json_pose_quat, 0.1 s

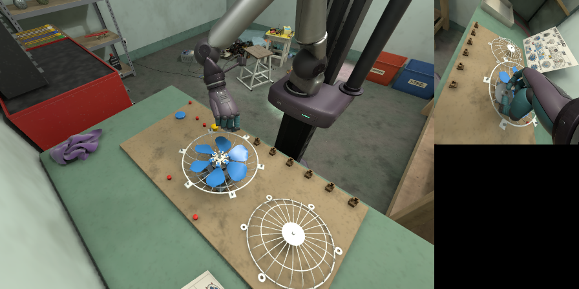R 442 -51 167, -1 -1 -100, 35 94 -1, 8, tips 18 30 106, 18 61 108, 6 45 63, -10 43 56, -22 41 51. Base. Camera 795 263 626, -45 -48 -76, -70 71 -3
{"arm": {"position": [0.442, -0.051, 0.167], "rotation": [0.004, -0.177, -0.984, 0.003], "gripper": 0.008, "thumb": [0.018, 0.030, 0.106], "index": [0.018, 0.061, 0.108], "middle": [0.006, 0.045, 0.063], "ring": [-0.010, 0.043, 0.056], "little": [-0.022, 0.041, 0.051]}, "base": [0.000, 0.000, 0.000]}

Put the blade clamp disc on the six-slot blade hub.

{"arm": {"position": [0.503, -0.023, 0.163], "rotation": [0.001, -0.177, -0.984, 0.000], "gripper": 0.000, "thumb": [0.018, 0.032, 0.105], "index": [0.019, 0.056, 0.106], "ring": [-0.010, 0.043, 0.055], "little": [-0.021, 0.041, 0.052]}}
